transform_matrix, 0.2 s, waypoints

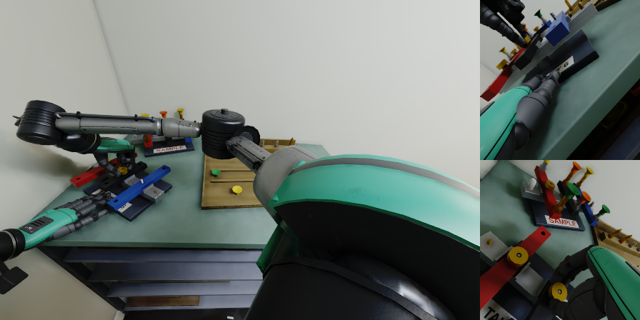R 599 -195 953, 0 -1 -100, 33 -95 1, 17, tips 11 31 123, 23 62 124, 6 66 125, -10 43 55, -22 42 51. L 565 -53 829, 13 -28 -95, -32 90 -31, 30, tips 55 -104 74, 27 -143 97, 4 -154 101, -18 -145 98, -40 -121 88. Base. Head -55 31. Camera 108 -72 1303, 42 -70 -58, -81 -57 11
right matrix: 0.945 0.327 0.003 0.599 0.327 -0.945 -0.006 -0.195 0.001 0.007 -1.000 0.953; gripper: 0.017; thumb: 0.011 0.031 0.123; index: 0.023 0.062 0.124; middle: 0.006 0.066 0.125; ring: -0.010 0.043 0.055; little: -0.022 0.042 0.051
left matrix: -0.939 -0.317 0.134 0.565 -0.343 0.895 -0.284 -0.053 -0.030 -0.312 -0.949 0.829; gripper: 0.030; thumb: 0.055 -0.104 0.074; index: 0.027 -0.143 0.097; middle: 0.004 -0.154 0.101; ring: -0.018 -0.145 0.098; little: -0.040 -0.121 0.088
base: 0.000 0.000 0.000
head: -0.961 0.550

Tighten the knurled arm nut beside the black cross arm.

right matrix: 0.942 0.334 0.001 0.602 0.334 -0.942 -0.008 -0.197 -0.002 0.008 -1.000 0.952; gripper: 0.002; thumb: 0.025 0.064 0.108; index: 0.021 0.050 0.120; middle: 0.005 0.047 0.117; ring: -0.010 0.042 0.056
left matrix: -0.939 -0.317 0.134 0.567 -0.343 0.895 -0.284 -0.054 -0.030 -0.312 -0.949 0.827; gripper: 0.004; index: 0.027 -0.129 0.110; middle: 0.006 -0.125 0.124; ring: -0.018 -0.143 0.100; little: -0.040 -0.123 0.085
